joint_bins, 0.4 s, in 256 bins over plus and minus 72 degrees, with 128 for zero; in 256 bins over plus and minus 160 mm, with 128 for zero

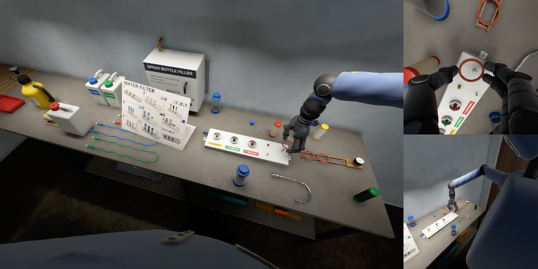R joints 93 41 -118 100 -64 -3 -54, 745 -271 95, 0 0 -100, -92 -38 0, 53, tips 0 -38 176, 15 37 178, -15 38 178. Torso joints 815. Base. Camera 130 14 843, 58 17 -80, 28 -96 -1

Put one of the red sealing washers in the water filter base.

129 115 131 131 124 128 133 64 128 128 128 128 128 128 128 128 128 123 128 128 128
